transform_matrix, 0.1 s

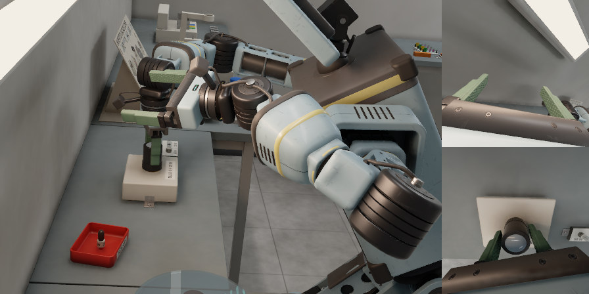R 528 -53 90, 0 0 -100, 36 -93 0, 54. L 501 288 355, 94 -31 -13, -24 -90 36, 110. Camera 336 1323 698, 2 -92 -38, -99 -6 9
right matrix: 0.932 0.363 -0.001 0.528 0.363 -0.932 -0.003 -0.053 -0.002 0.003 -1.000 0.090; gripper: 0.054
left matrix: 0.227 -0.243 0.943 0.501 0.307 -0.901 -0.306 0.288 0.924 0.359 -0.130 0.355; gripper: 0.110

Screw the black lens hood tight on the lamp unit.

right matrix: 0.685 0.729 0.001 0.528 0.729 -0.685 -0.003 -0.054 -0.002 0.003 -1.000 0.090
left matrix: 0.228 -0.244 0.943 0.501 0.307 -0.901 -0.307 0.288 0.924 0.359 -0.131 0.354
